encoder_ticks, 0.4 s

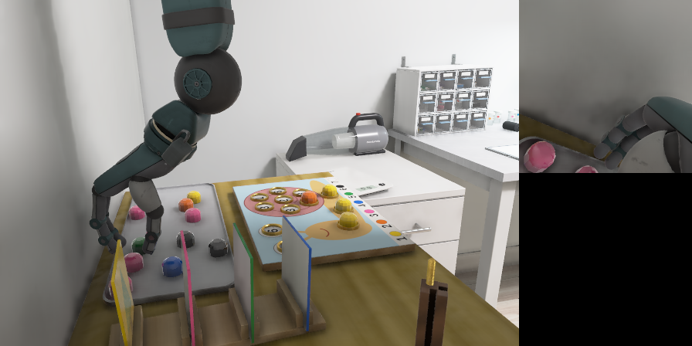R joints 8 83 101 -42 0, 531 -48 844, 2 0 -100, 99 -14 2, 31, tips 15 24 124, 21 70 125, 4 70 126. Torso joints 919. Camera 323 413 1085, 7 -95 -30, -100 -7 -4
2136,2993,3193,1572,2049,31,15,24,124,21,70,125,4,70,126,919

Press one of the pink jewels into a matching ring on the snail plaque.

2135,3022,3166,1570,2050,31,15,24,125,21,69,126,4,70,126,919
